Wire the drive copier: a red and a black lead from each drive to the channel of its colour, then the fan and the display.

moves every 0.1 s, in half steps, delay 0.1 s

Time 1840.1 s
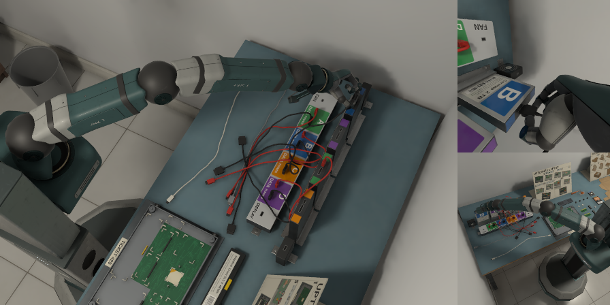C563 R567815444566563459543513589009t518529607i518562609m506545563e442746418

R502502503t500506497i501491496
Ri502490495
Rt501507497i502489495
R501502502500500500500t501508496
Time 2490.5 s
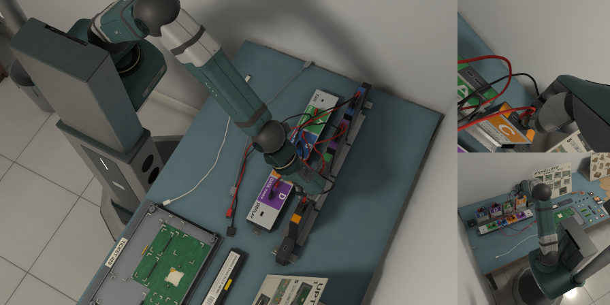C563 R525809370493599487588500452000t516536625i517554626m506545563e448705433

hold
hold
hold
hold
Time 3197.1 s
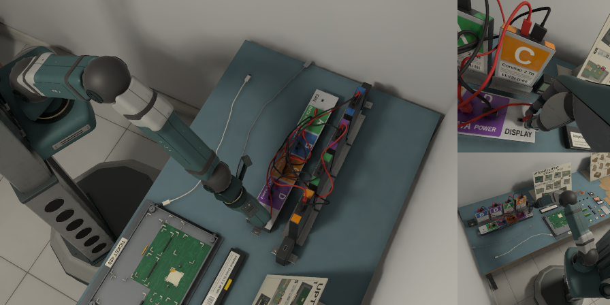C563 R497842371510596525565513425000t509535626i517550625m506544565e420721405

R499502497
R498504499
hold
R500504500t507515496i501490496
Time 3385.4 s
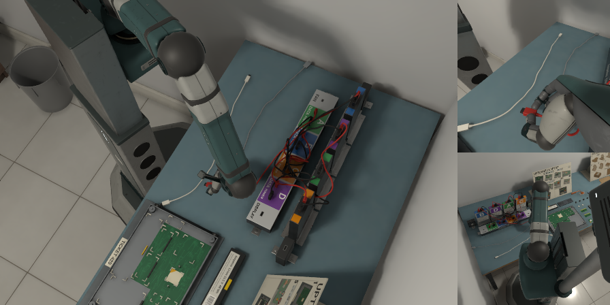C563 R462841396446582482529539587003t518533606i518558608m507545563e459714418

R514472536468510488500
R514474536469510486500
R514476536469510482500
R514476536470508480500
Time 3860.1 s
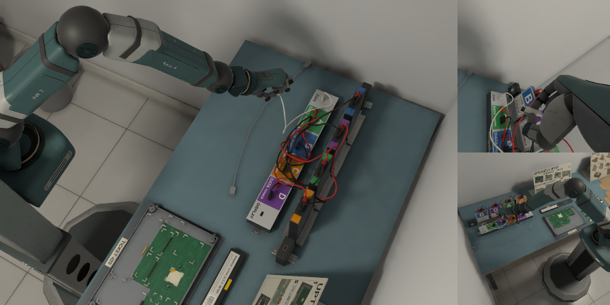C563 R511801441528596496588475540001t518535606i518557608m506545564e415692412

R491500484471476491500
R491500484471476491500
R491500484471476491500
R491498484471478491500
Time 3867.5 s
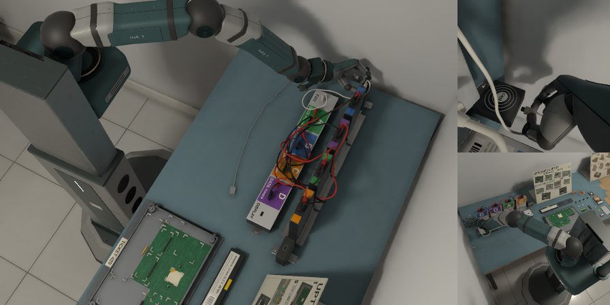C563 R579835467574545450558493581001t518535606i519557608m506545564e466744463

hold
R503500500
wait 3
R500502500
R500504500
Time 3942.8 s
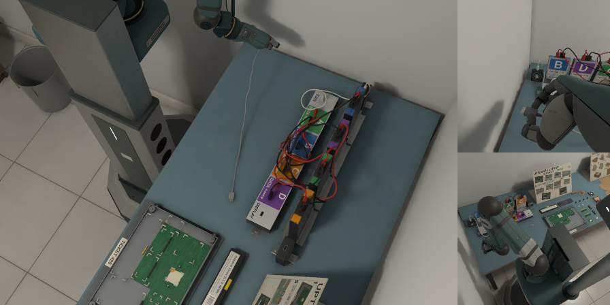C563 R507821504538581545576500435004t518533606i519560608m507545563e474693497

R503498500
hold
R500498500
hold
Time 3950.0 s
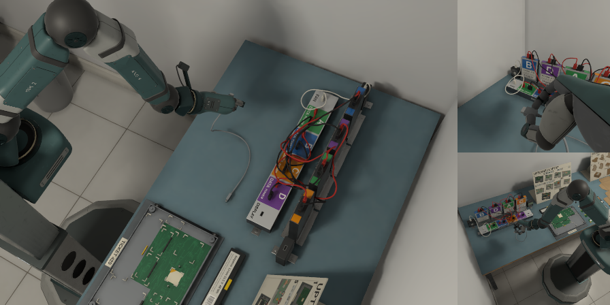C563 R477812446522580556593500464004t518533607i518559608m507545563e410689416

hold
hold
R542486503500502500500
R584470508500504500500
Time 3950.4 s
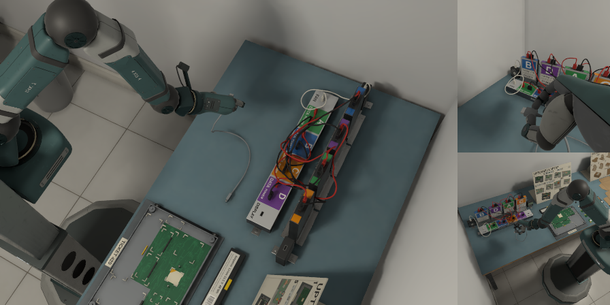C563 R478812446522580556593500464004t518533607i518559608m507545563e411689416

R603460509500504500500
R600454506500504500500t500506497i502493496
R595448503500504500500t500507497i502492495
R584448498500504500500t500508496i502491494
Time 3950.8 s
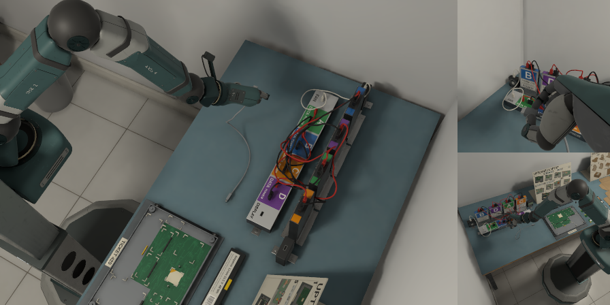C563 R500803449523580556592501461004t518533606i519559608m507545563e412691414

R553466497t500507497i501492495
R520486497t500504498i501494497
hold
hold
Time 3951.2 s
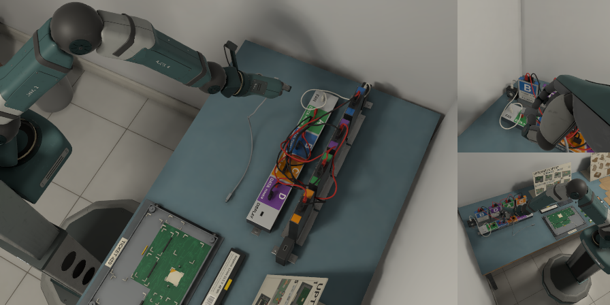C563 R509797448524580555591501459004t517533606i519559608m507545563e413691414

hold
R542498498499502498500
R583496497
R602498492498504501500t500505498i500493496
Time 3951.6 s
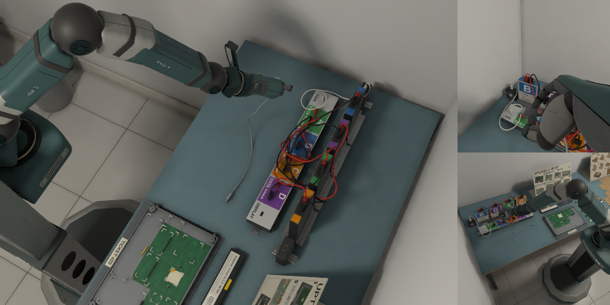C563 R515797448525580555591500459004t517533606i519559608m507545563e416695414

R602496485498504501500t500506497
R598490480497504500500t500507497i501491495
R599488477499504498500t501509496i502490494
R598490470499506498500t501510495i502489493
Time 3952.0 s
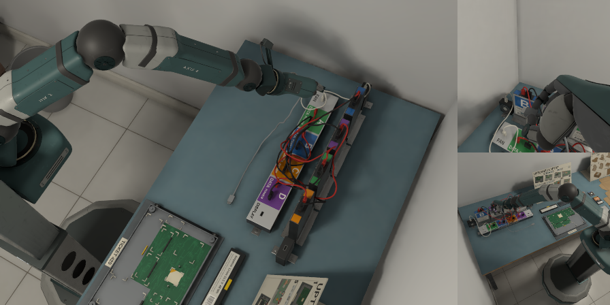C563 R536796446525581553590500456004t517533606i518559608m507545563e424709412

R596494464499506498500t501511495i503488493
R585508460497506500500
R571530458497506500500
R547558469i500489493
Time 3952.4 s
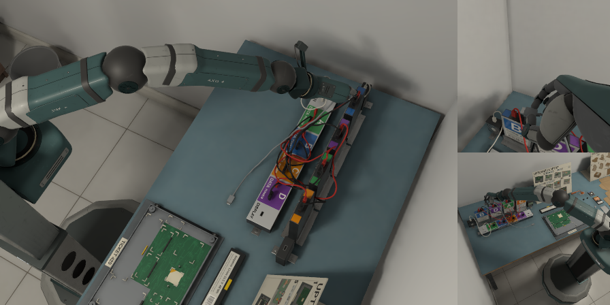C563 R555796439527582550588500453003t517533606i521559608m507545563e432732409

R523578480
R506578488t501510495i499490494
R500566493502502499500t501506497i500493496
R496550495t501505498i500494497
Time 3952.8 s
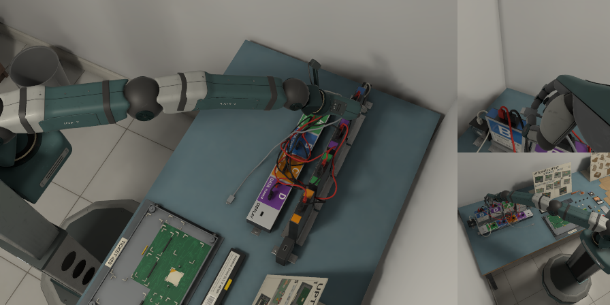C563 R559811435528582549588499452004t517533607i519559608m507545563e433752408

R495538496
R499520498t501506497
R499510498
R500502500
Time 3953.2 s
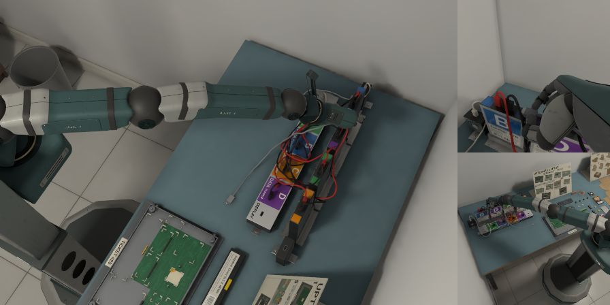C563 R559818434528582550587499451004t518533607i518559608m507545563e432757408

hold
hold
hold
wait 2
R500500503
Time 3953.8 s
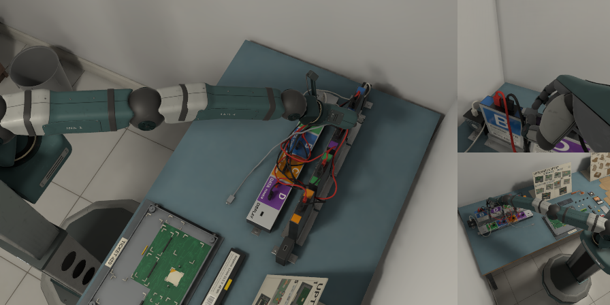C563 R559818434528582550587499451004t518533607i518559608m507545563e432757408

hold
hold
hold
hold
R502508499506504498500
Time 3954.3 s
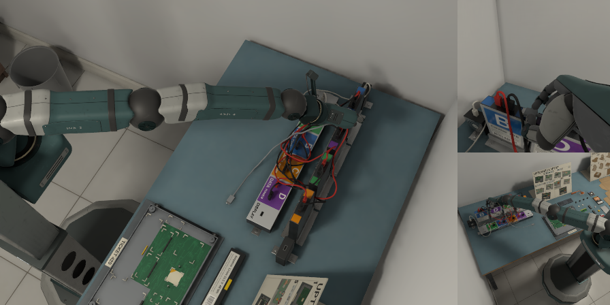C563 R559818435528582550587499451004t518533607i518559608m507545563e432758408

R503516498511508494500t500505498i501495498
R502514499t500504498i501496498m500500501
R499506498498500501500t500503498m500500502
R496504498495496504500t500503499m500500503
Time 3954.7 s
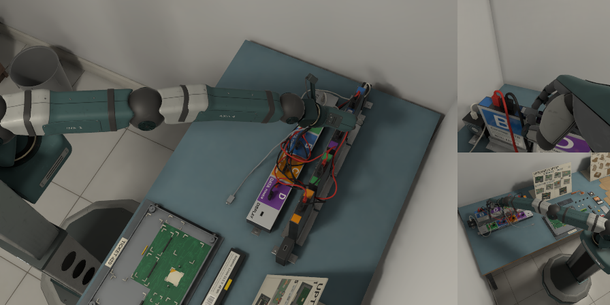C563 R559820434531579552586500448004t518533607i518559608m507545564e432758408

R496506498495496504500m500499503
R497506500m500499503
R497510500498498501500
R497512500
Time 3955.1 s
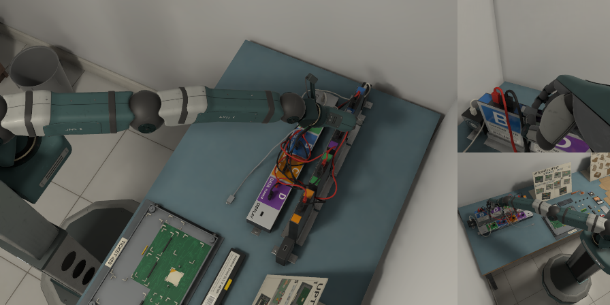C563 R559821434530581550587500450004t518533607i519559608m507544567e431761408

R497514500i500497499m500500501
Rt500502499
Rm500500501
Rm500500501
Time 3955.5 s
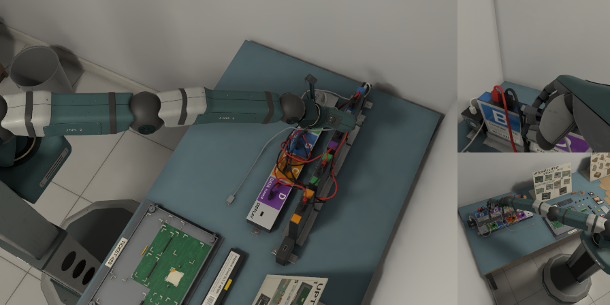C563 R559821434530581550587499450003t518533606i518559608m507543568e431761408

hold
Rm500500501
hold
Rt499503499m500500501
R497508500t500506498i501494498
R497506500t500509496i501491496m500501498
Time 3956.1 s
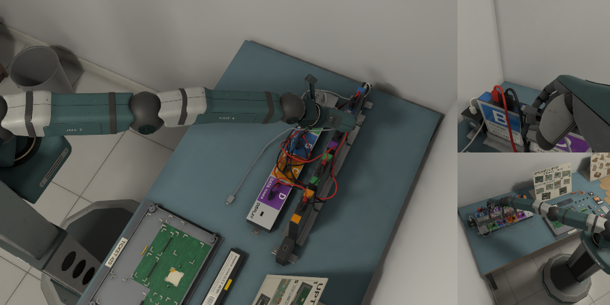C563 R559821434529581550587499450003t518533606i518559608m507543569e431761408

R497504500m500500497
hold
R499504498t501509496i502490495m500500497
Rm500500497
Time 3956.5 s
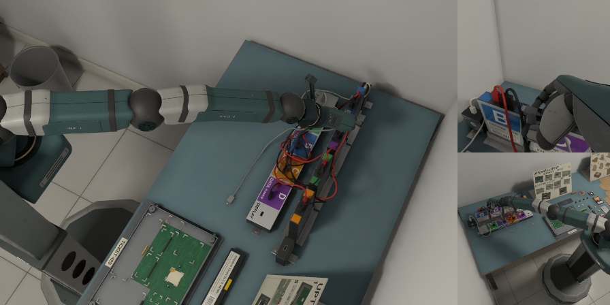C563 R558821434529581550587499450003t518533606i518559608m507544566e432758408

hold
Rm500501498
R500500500
R500486500
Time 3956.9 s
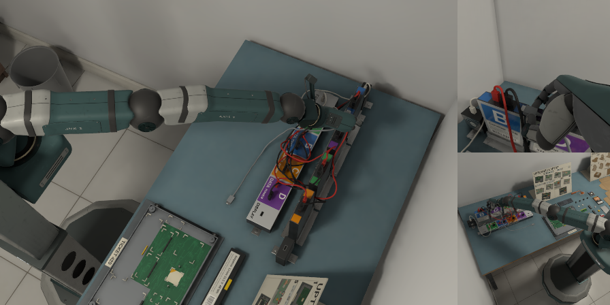C563 R558821434529581550587500450003t518533606i518559608m507545563e432759408

R500466503
R498440507t500506497i501493496m500500499
R491426514t500504498i501495498
R470426530503498500500
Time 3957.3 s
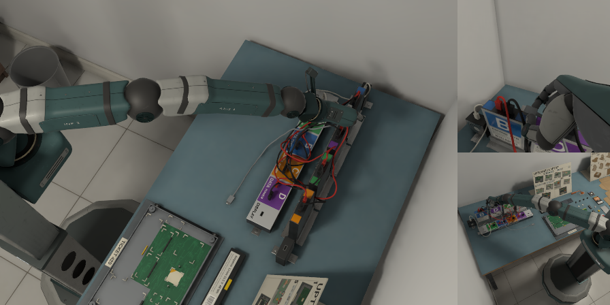C563 R558810435529581551587500450004t518533606i518559608m507545563e433742409

R447436549504496502500m500500501
R425454557504494502500
R411472555502494503500t500506498i501494497
R404484549502492503500t500507497i501493496
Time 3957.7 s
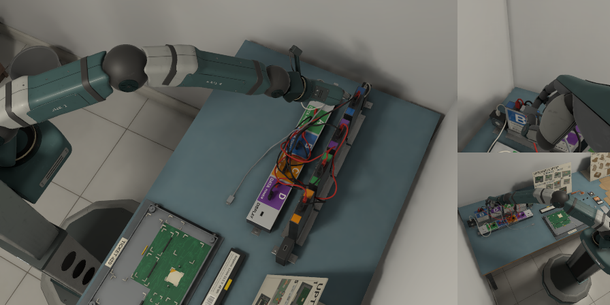C563 R543800446527580554589502454004t518533606i518559608m507545563e427716413

R402488543498490501500i501492496m500500499
R403494534490484500500t501508496i501491495
R409500529483476498500t501509496
R432506519478474494500
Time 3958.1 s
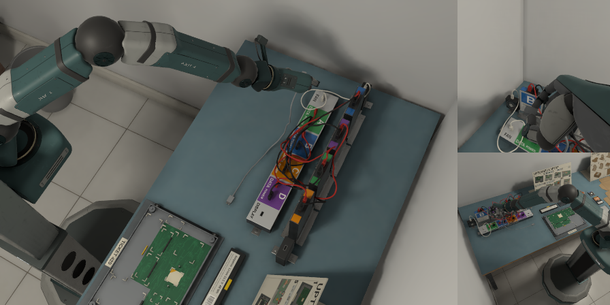C563 R523798453522582552593498464004t517533606i518559608m507545563e419700416

R455512514475474494500
R473514508472474493500t501508497i502492496
R481512505473474491500t501505498i501494497
R484510502474474492500t501504498i501495498
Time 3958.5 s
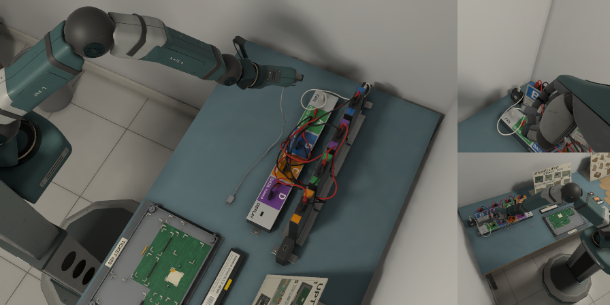C563 R516801454519590539598487484004t517533606i518559608m507545562e417697417

R484510502474474492500m500500501
R486512501474474492500
R486512501473476491500
R486510501474476489500
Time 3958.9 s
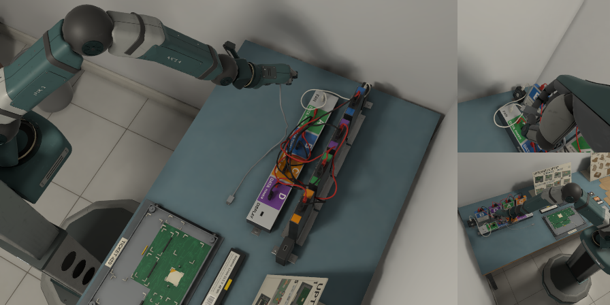C563 R513803453519595524598480505004t518533606i518559608m507545563e416697417

R487508500474476489500
R486508498474476492500
R486508498473476491500
R488508497473476491500
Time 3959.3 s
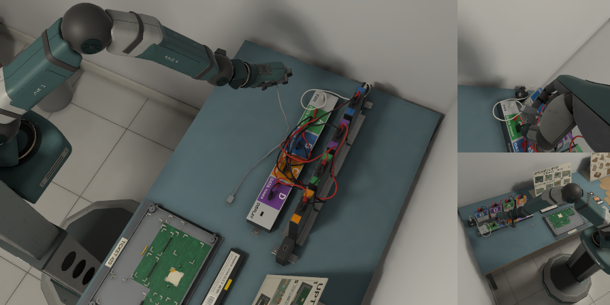C563 R510805452523597509593476527004t518533606i518559608m507545563e415696418

R488508497473476491500
R489506499474476489500
R489506499474476489500
R489506496473476491500
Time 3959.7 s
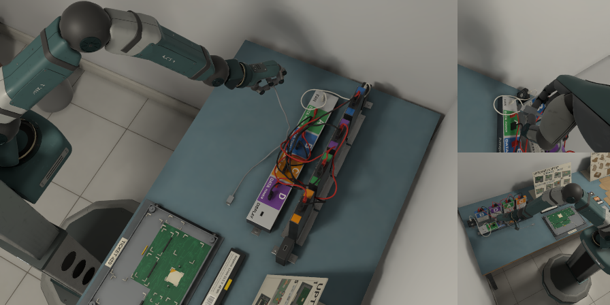C563 R508806451530595495584476548004t518533606i518559608m507545563e415696419

R489506496473476491500
R490504497474476489500
R490504497474476489500
R489504496474476489500
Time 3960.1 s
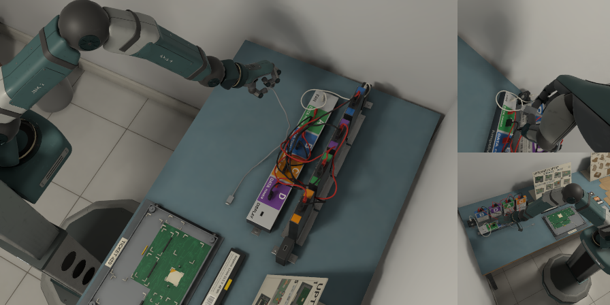C563 R506807450539590482572482567004t518533606i518559608m507545563e414695419

R492502496474476489500
R492502496473476491500
R492502496471476489500
R492502496473476488500
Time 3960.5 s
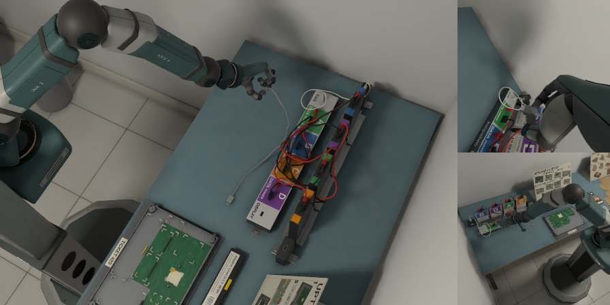C563 R505807449550582472558492581004t518533606i518559608m507545563e413695420

R492502496474478489500
R490502497474478489500
R492500496473476488500
R493498498473476488500
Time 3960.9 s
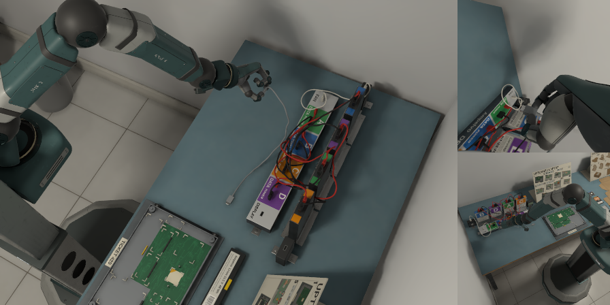C563 R503807448562571467543504590004t518533606i518559608m507545563e413694420

R493498498474478489500
R496498498485486494500
hold
R500500500500500500500
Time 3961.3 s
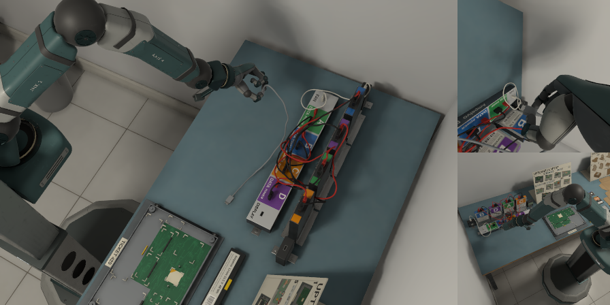C563 R503807447569564465534513593004t518533606i518559608m507545563e412694421

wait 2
B494500500
B483500500
B469500500
B458500501
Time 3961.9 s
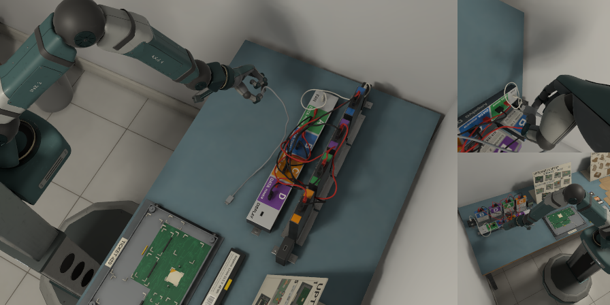C563 R501807444569564465534514593004t518533606i518559608m507545563e409694415

B449500501
B442500500
B437500500
B434500500
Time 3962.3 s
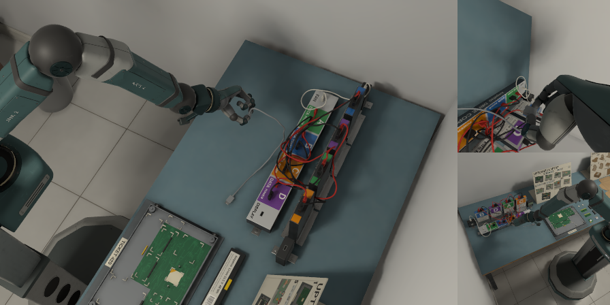C563 R490807424569564465534514593004t518533606i518559608m507545563e398694394

B435500500
B438500499
B444500499
B451500500
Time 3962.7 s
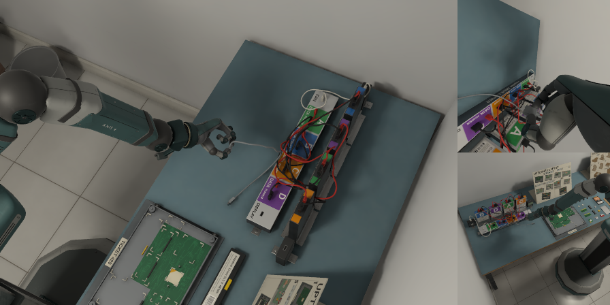C563 R477807399569564465534513593004t518533606i518559608m507545563e386694370

B461500500
B473500500
B486500500
hold
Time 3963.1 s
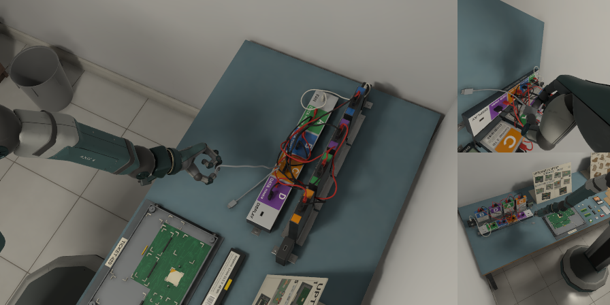C563 R470806386569564466534513593004t518533606i518559608m507545563e380694359

hold
hold
hold
hold
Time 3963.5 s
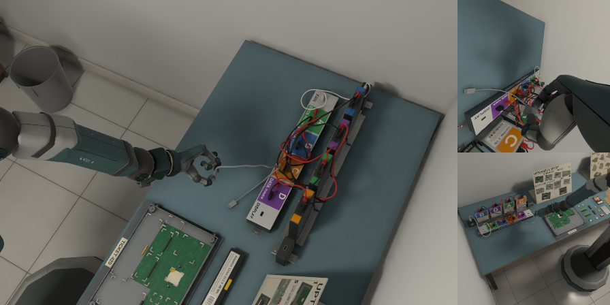C563 R470807386569564465534513593004t518533606i518559608m507545563e380694359

hold
hold
R519534498503500490500
R538568494503500480500
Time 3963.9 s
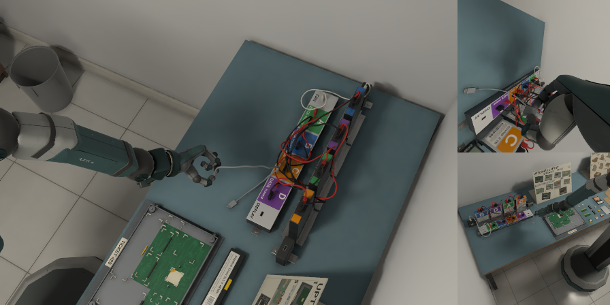C563 R471807386570563466534513593004t518533606i518559608m507545563e382696360

R544586489503502478500t500505498
R543584484505502476500i501494497
R544570479504504482500t500507497i501493496
R547556476501506489500i501492496
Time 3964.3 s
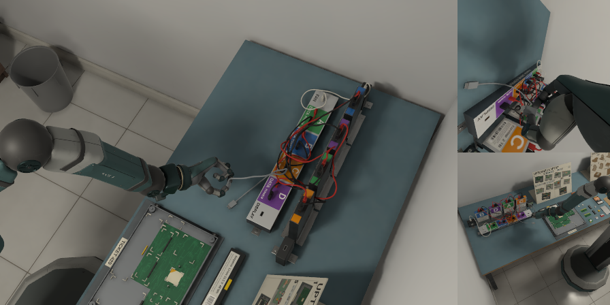C563 R480824383578553466537505593004t518533606i518559608m507545563e392716360

R547538476501506494500t501508496i502491495m500500499
R543526477500506497500t501509496
R534516482
R526512485500504500500t500508497i501492496
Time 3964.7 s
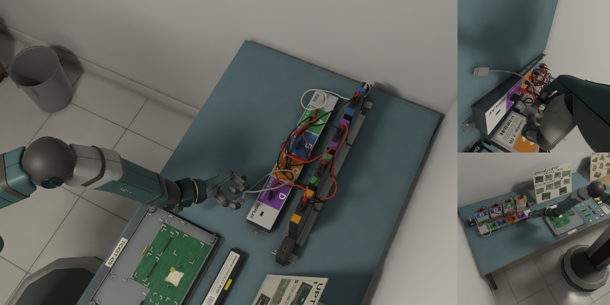C563 R490832378578550463541503591004t518533606i518559608m507545563e396726358

R515506491500502500500t500505498i501494497
Rt500504498i501495497
Ri501495498m500500501
hold
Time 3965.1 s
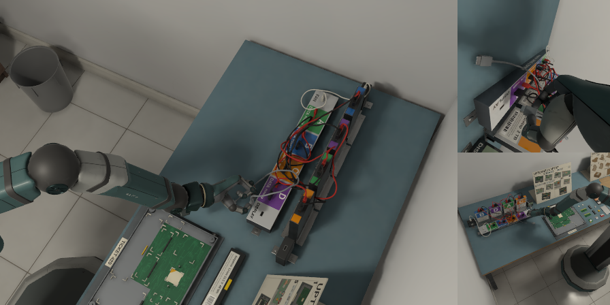C563 R493833376578550462542503590004t517533606i518559608m507545562e396727357

R503502500502500499500
R518514494505504496500
R532528486510506493500
R532536486510506493500
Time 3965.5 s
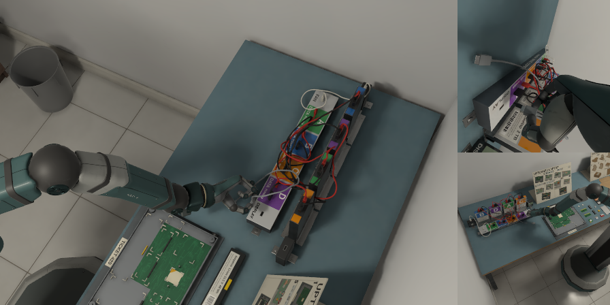C563 R495835375578549462544500590004t517533606i518559609m507545563e398733356

R523534490508504494500i501494497
R512528496i501495497
R504524502
R501516502
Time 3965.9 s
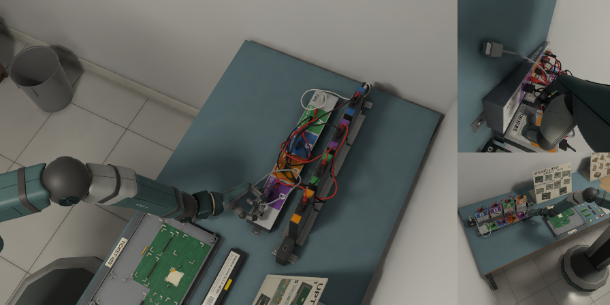C563 R500841374579548461547495588004t517533606i518559608m507545563e399742356

Rt501504498
hold
hold
hold
